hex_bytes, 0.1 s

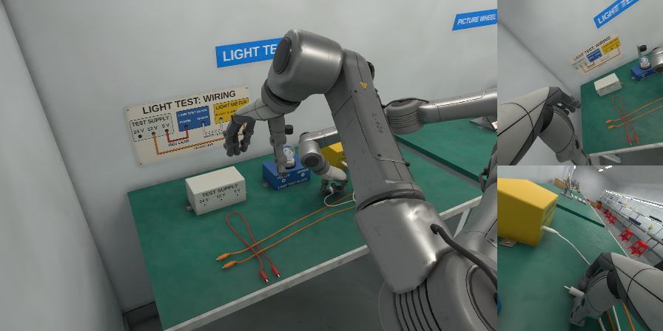R 300 774 1053, 0 99 14, 100 -1 6, 7, tips 17 34 122, 18 67 123, 7 47 80, -11 43 71. L 12 324 562, 0 100 0, 68 0 -73, 104, tips 9 10 133, 25 -112 135, 7 -113 135, -11 -113 131. Base. Camera 777, -2 52 85, 100 4 0

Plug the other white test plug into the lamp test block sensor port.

800800800800800800F2A8008208028057DB800800800800800800800800800800800800800000800800800800800800800800800800800800800800800
